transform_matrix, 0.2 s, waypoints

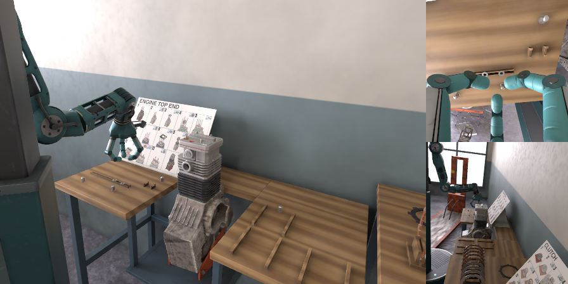R 383 -253 92, -1 0 -100, -100 -6 1, 26, tips 0 -21 137, 18 11 137, -19 11 137. Base. Camera -592 -230 485, 89 -33 -32, -34 -94 4
matrix: 0.062 -0.998 -0.007 0.383 -0.998 -0.062 -0.001 -0.253 0.001 0.007 -1.000 0.092; gripper: 0.026; thumb: 0.000 -0.021 0.137; index: 0.018 0.011 0.137; middle: -0.019 0.011 0.137
base: 0.000 0.000 0.000

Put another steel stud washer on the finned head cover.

matrix: 0.147 -0.989 -0.007 0.390 -0.989 -0.147 -0.003 -0.223 0.002 0.008 -1.000 0.060; thumb: 0.000 -0.021 0.136; index: 0.018 0.010 0.137; middle: -0.018 0.011 0.137
